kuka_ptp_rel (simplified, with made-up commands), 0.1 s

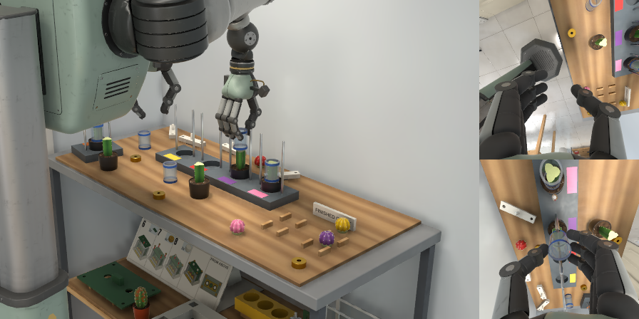R joints 98 -5 -122 58 -68 26 -13, 605 -1 991, -6 -2 -100, -98 21 5, 31, tips 0 -25 144, 23 21 146, 0 24 147, -23 21 146. L joints 125 16 -112 133 -59 18 -8, 337 48 1109, -3 2 -100, 83 -56 -3, 38, tips 0 29 145, 23 -27 146, 0 -27 146, -23 -27 146. Torso joints 848. Base. Camera -799 -980 1578, 76 53 -36, 57 -82 1

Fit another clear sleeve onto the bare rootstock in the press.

R: PTP_REL {A1 -1.00, A2 -0.42, A3 -0.48, A4 -0.96, A5 0.49, A6 -0.20, A7 -0.23}
R: GRIP(16.5)
L: GRIP(38.0)
